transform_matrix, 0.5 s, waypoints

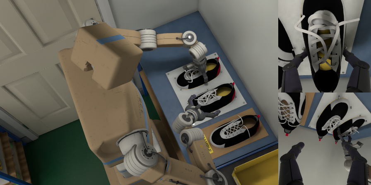R 387 -74 194, 67 38 -64, -49 87 0, 115, tips 0 -66 146, 0 65 147. L 482 157 35, 11 0 -99, 0 100 0, 95, tips 0 57 146, 0 -55 146. Base. Camera 51 -580 1660, 5 43 -90, 92 -37 -12
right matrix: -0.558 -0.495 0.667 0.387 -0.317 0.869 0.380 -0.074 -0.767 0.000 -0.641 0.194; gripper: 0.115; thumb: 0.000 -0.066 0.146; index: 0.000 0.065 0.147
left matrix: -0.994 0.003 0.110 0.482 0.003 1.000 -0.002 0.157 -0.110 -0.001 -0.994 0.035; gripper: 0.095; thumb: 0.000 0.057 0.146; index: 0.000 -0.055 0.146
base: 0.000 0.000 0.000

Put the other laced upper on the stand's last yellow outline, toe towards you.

right matrix: -0.558 -0.495 0.667 0.387 -0.317 0.869 0.380 -0.074 -0.767 0.001 -0.641 0.193; index: 0.000 0.066 0.146
left matrix: -0.994 0.003 0.110 0.483 0.002 1.000 -0.003 0.157 -0.110 -0.003 -0.994 0.035; gripper: 0.116; thumb: 0.000 0.066 0.146; index: 0.000 -0.066 0.146
